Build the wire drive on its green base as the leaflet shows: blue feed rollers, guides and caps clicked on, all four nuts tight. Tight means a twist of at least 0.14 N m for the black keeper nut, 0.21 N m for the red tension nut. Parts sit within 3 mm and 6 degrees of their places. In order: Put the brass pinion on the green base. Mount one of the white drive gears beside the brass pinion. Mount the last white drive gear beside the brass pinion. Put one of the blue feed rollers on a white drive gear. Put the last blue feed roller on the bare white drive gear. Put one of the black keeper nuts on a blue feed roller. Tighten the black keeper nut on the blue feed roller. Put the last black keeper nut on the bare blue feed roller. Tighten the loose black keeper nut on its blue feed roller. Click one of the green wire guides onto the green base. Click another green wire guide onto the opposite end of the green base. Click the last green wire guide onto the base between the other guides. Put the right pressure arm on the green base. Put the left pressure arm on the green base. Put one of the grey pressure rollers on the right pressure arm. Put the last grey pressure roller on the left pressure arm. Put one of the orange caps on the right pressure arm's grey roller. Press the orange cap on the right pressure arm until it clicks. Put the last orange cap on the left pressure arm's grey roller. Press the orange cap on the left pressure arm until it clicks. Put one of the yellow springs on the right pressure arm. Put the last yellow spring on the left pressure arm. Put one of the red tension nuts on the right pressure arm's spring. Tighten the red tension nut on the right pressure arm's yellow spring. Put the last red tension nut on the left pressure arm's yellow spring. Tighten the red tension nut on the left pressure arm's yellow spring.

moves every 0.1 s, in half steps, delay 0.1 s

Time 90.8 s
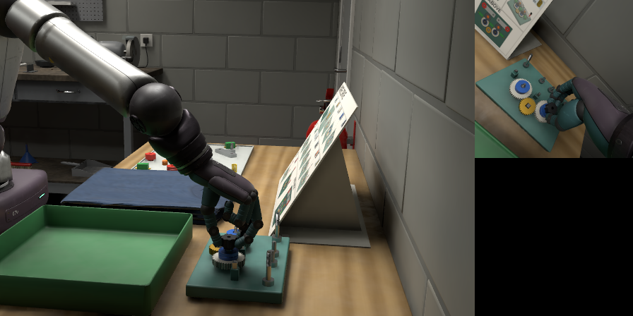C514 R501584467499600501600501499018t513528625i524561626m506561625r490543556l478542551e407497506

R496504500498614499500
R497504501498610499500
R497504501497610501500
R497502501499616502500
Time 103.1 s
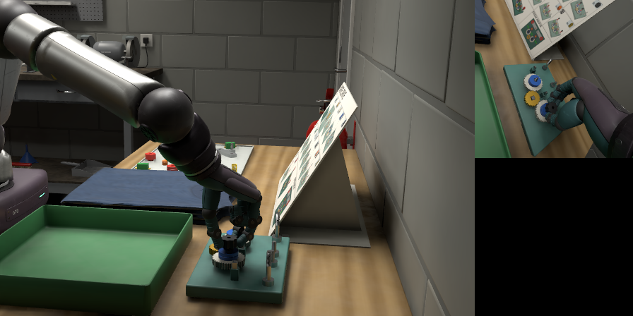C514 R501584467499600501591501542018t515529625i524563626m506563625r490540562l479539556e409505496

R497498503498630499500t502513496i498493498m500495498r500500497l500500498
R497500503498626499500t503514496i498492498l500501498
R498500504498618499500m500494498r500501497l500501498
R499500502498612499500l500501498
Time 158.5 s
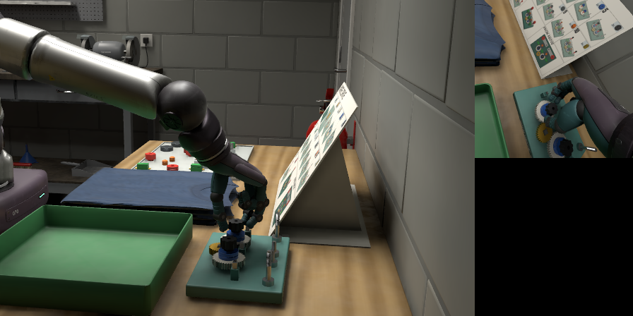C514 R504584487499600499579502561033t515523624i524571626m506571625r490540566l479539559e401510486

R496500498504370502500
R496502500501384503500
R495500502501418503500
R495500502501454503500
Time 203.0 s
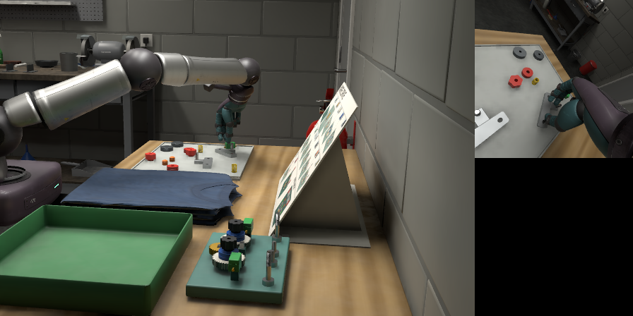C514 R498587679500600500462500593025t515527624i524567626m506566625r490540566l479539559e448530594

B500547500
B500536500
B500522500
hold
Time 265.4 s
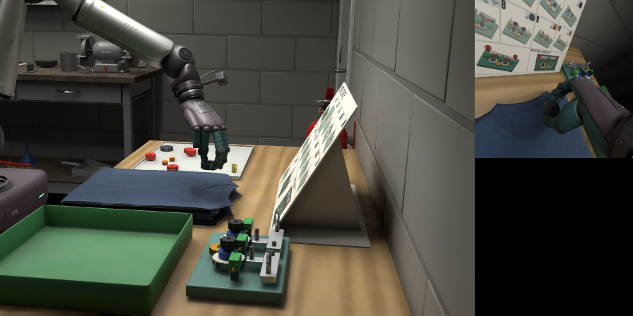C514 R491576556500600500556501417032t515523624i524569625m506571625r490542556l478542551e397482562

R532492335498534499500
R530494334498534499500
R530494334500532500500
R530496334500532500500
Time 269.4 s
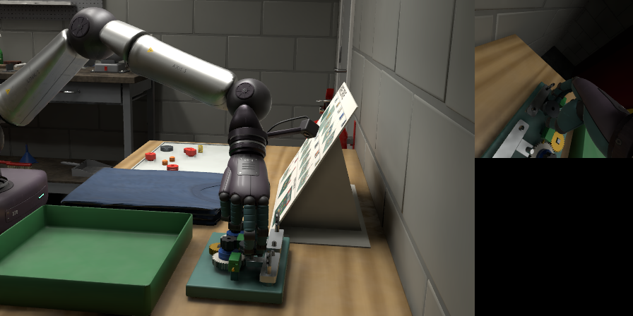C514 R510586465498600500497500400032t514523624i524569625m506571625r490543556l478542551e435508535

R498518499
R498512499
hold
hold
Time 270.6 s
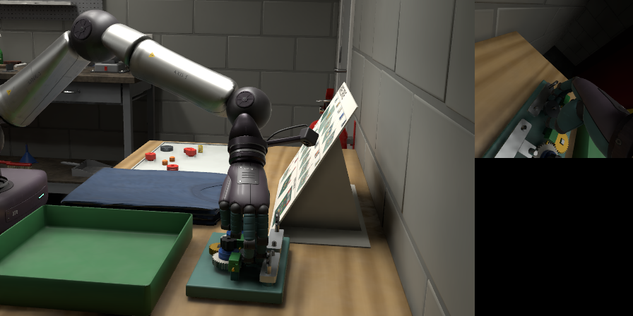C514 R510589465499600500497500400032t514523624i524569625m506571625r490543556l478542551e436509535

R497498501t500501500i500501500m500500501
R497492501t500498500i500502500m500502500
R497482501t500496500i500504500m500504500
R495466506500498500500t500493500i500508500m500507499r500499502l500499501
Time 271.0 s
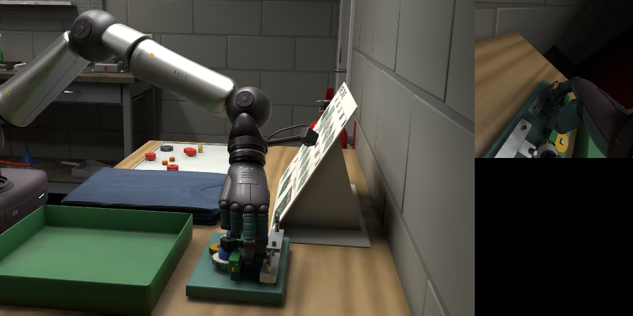C514 R510589465498600500497500400035t514521624i524570625m506572626r490543556l478542551e436509535

R494452519500494500500r500500504l501497503
R485448548500484500500t501497500m500503500r500499505l501498505
R478452580500476500500r500499503l501499503e444436537
R468458615500464500500r500497504l500500502
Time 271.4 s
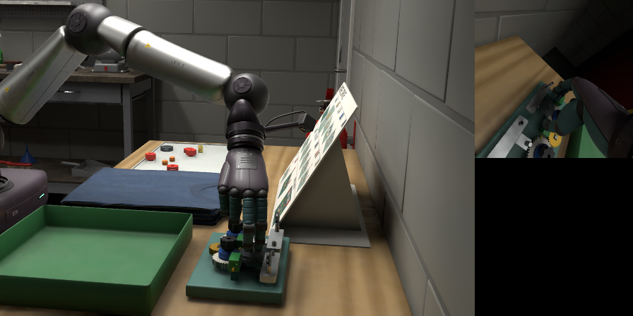C514 R510582468498600500501500400048t514515624i524578625m506579625r490542560l479539554e432505537

R463466641500458500500r500498503l500500502
R458474659500452500500r500498503
R455482664500450500500r500500502
R455488664502450501500r500500502l501500502
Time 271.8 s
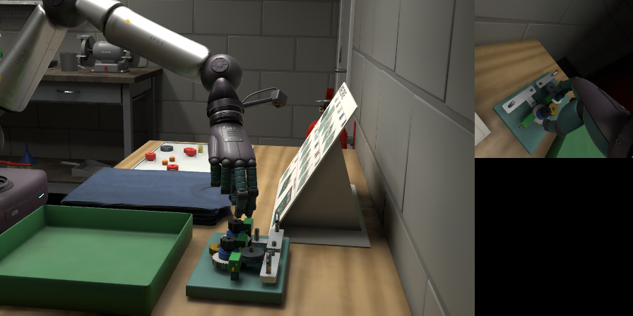C514 R504576490499600500523500403048t515515624i524578625m506578625r490540564l478539557e418492546

R455490664502450501500
R455494664502450501500
R455496664500448500500l500500501
R455498664500450500500l500500501
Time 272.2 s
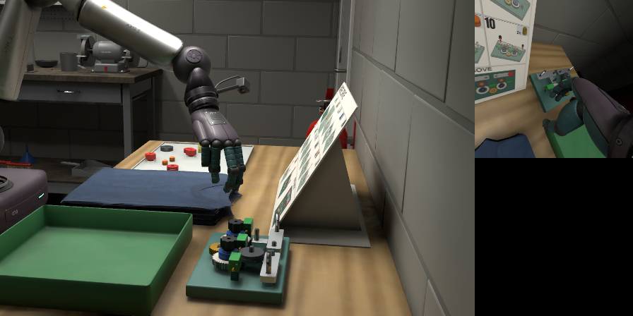C514 R497574518499600499551500414048t515515624i524578625m506578625r490540566l479539558e402483553

R455500664502450501500
R455500664502450501500
R455502664502448501500
R455504664502448501500
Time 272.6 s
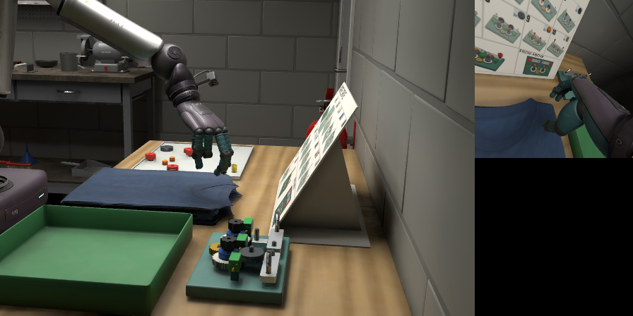C514 R489574546499600499574500432048t515515624i524578625m506578625r490540566l479539559e391479555

R454504663502450501500
R454506663502450501500
R455506664503450499500
R455508664503450499500
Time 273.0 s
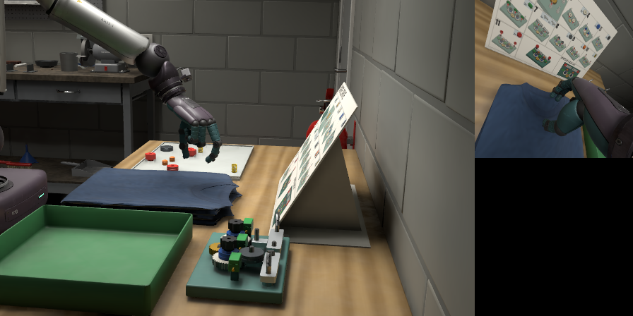C514 R482575574499600499590500457048t515515624i524578625m506578625r490540566l479539559e385478556

R455510664502450501500
R456510662500448500500
R456510662500448500500
R456510662503450499500
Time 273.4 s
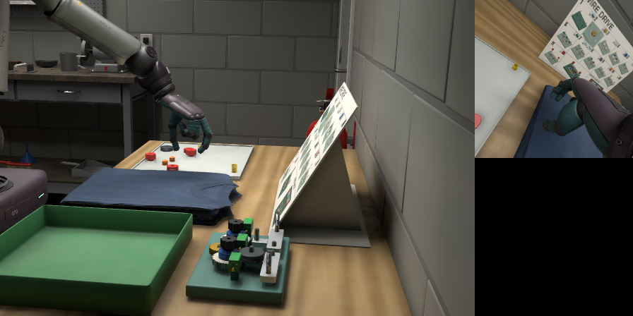C514 R475577602499600499599500486048t515515624i524578625m506578625r490540566l479539559e386478560

R454512663503450499500
R455514664503450499500
R455514664502450501500
R456516662502450501500
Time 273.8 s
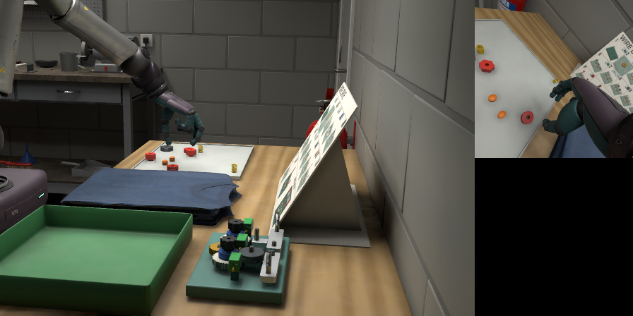C514 R467579630500600499599500515048t515515624i524578625m506578625r490540566l479539559e390481567

R456516662502450501500
R454520661503448499500
R455520660503450499500
R458522648502454501500e553554563
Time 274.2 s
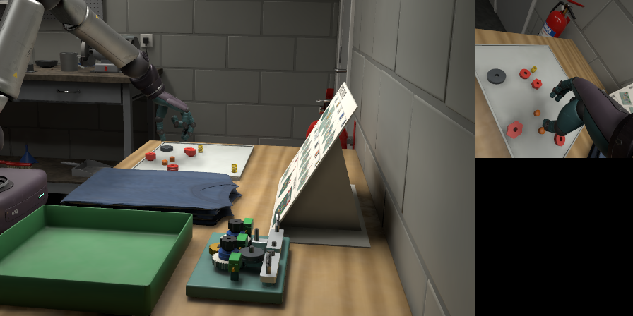C514 R460582658500600499590501544048t515515624i524578625m506578625r490540566l479539559e397486577

R464522635502458501500e553558558
R471524610502466501500e544554553
R476522588503472499500e534548546
R482522560503480499500
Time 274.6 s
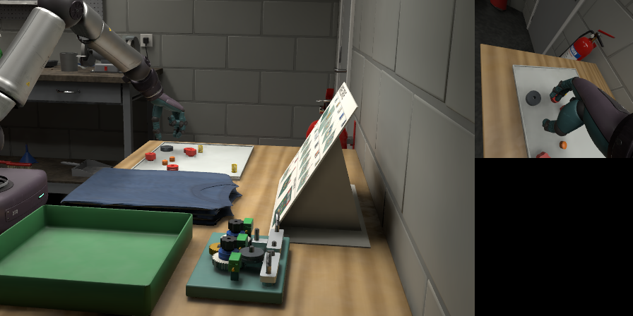C514 R453586682500600499576501565048t515515624i524578625m506578625r490540566l479539559e405496587

R490520537
R495516517
R497510507500498500500
R497506501
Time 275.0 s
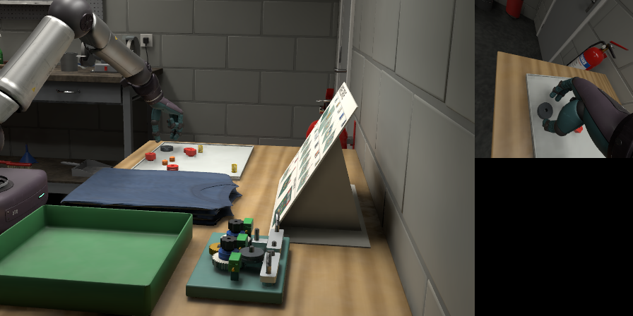C514 R451590690500600500570500572048t515515624i524578625m506578625r490540566l479539559e408500592

hold
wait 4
R499496497
hold
hold
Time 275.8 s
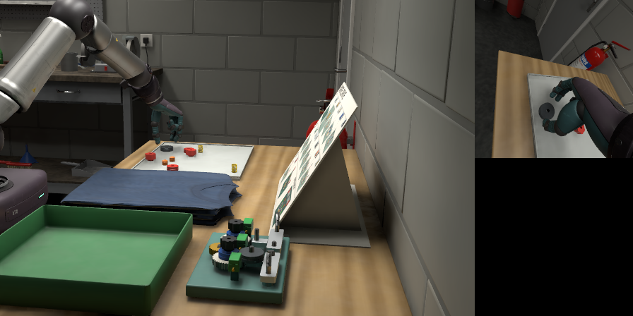C514 R451591691500600500569501572048t515515624i524578625m506578625r490540566l479539559e409501593

hold
R499508497
R497518497
R497526497
R497526497
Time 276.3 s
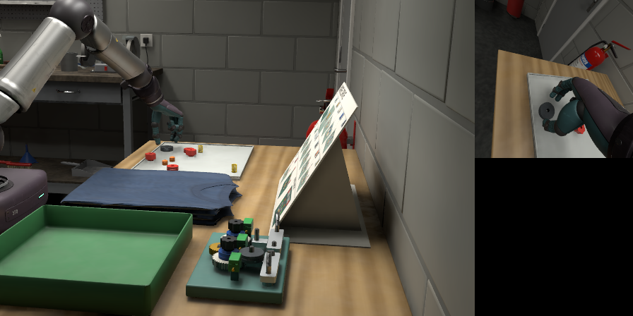C514 R451592690500600500570501572048t515515624i524578625m506578625r490540566l479539559e409501593

R499520497
R498514499
R498506499503500499500
R498502499
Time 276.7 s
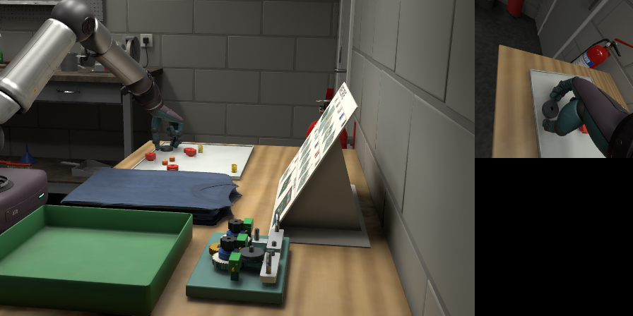C514 R451596690500600499569501572048t515515624i524578625m506578625r490540566l479539559e409502594

hold
hold
Rt500505500i500495500m500495500
hold
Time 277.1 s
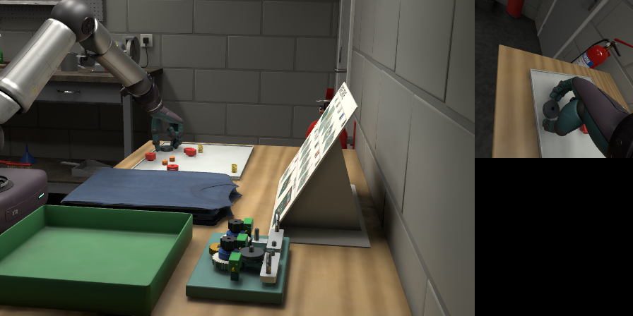C514 R451597690500600500569500572048t515515624i524578625m506578625r490540566l479539559e409502594

Rt500505500m500495500
Rt500504500i500496500m500495500
Rt500504500i500496500m500495500
Rt500504500i500496500m500499500
Rt500499500i500496500m500501500
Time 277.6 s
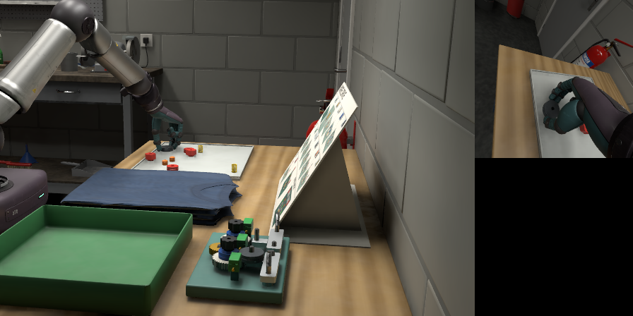C514 R451597690500600501569500572036t515521624i524571625m506572626r490540566l479539559e409502594

Ri500496500
Rt500504499i500499500m500497499
Rt501511498i499498499m500494498r500501498l500500499
R499498497r500500497l501500497
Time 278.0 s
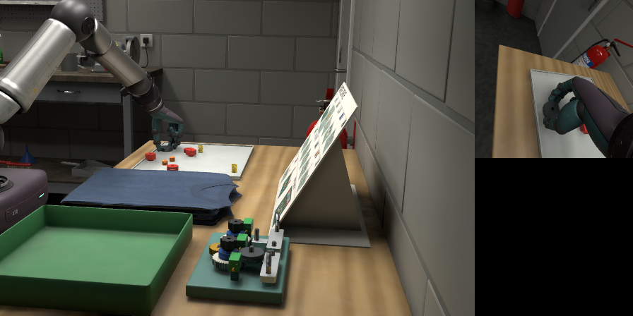C514 R451597690500600501569500572035t515520624i524569625m506572625r490540566l479539559e409502594

R500490496t500509499m500496499
R501480492500502500500t500509499i500497500m500495499r500500497
R505472474500508500500t500510498i500496499r500500497l501501498
R510468452500516500500i500495499m500494498l501500498
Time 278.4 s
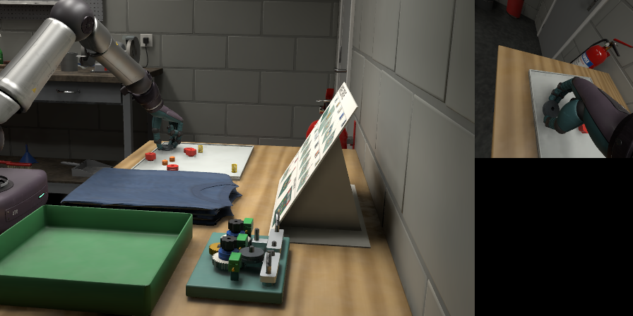C514 R452595690500600501570500572034t515522624i524570625m506572625r490540562l479539556e409502594

R520468421500526500500t500512498i499494499m500493498r500500497l500500498
R527468400500534500500t500513497m500492498l500500498
R536470376500542500500t500515497i499494499r500501497l500500498
R538470359498546499500t501515497m500492498l500501498
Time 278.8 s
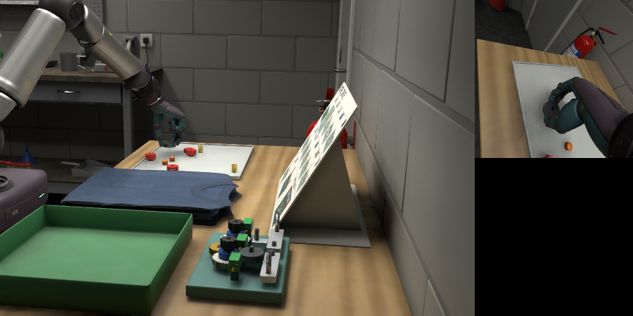C514 R455590677500600501580500560033t515523624i524569625m506572625r490540559l479540554e404495588

R541472348498550499500r500501498
R544474342498552499500i499493498l500501499
R545476340500554500500
R544478342500554500500m499491497r500501499l500501499
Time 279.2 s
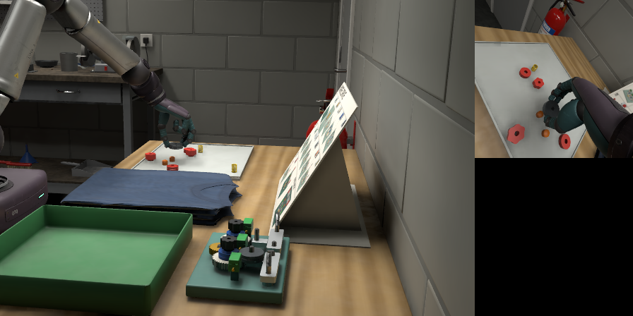C514 R463586652500600500594499535033t515523624i524569625m507572626r490541557l478541552e397487579

R544478342499554502500
R544480342497552501500
R545480340497552501500i499494499r499502499
R545482340498552499500
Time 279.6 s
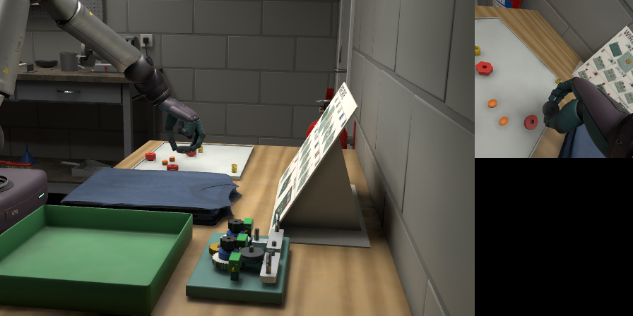C514 R471583625500600500600500504032t515523624i524569625m506571625r490542556l478541551e391482570

R544482342500554500500
R544484342500554500500
R544484342500554500500
R545486340498552499500
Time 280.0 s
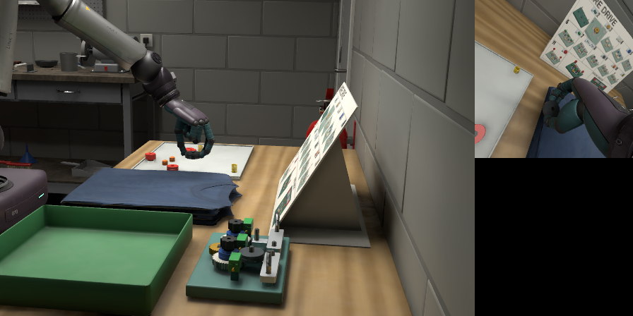C514 R479580599500600501596500473032t515523624i523569625m506571625r490543556l478541551e389480564

R545484340498552499500
R545486340498554499500
R544486342500554500500
R544488342500554500500e537510486
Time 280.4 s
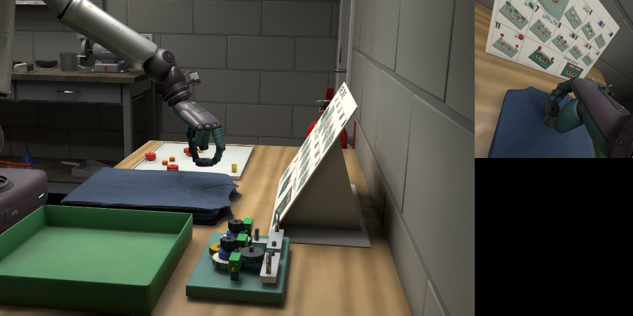C514 R487578572500600500583500445032t515523624i523569625m506571625r490543556l478541551e390480561

R544488342500552500500
R543490340498552499500
R543492340498554499500t500515497
R543492340498554499500
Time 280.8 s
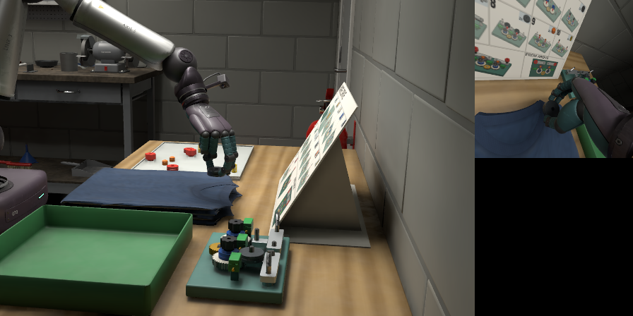C514 R495577545500600500562500422032t515523624i523569625m506571625r490543556l478541551e397481559

R543494340500554500500
R545494340500552500500
R545498340500552500500
R543500344498552499500
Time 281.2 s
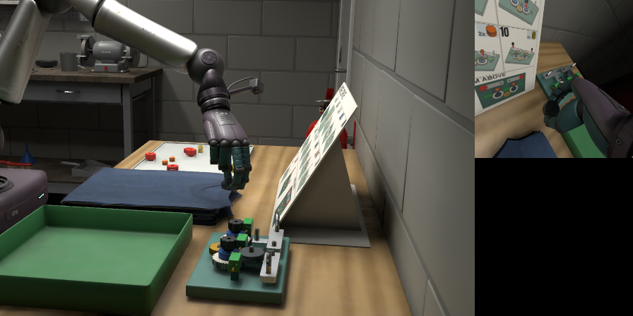C514 R503576519500600500535500406032t515523625i523569625m506571625r490543556l478541551e409487557

R539504353498550499500
R534508369498544499500
R529512390501536498500
R524518412501528498500
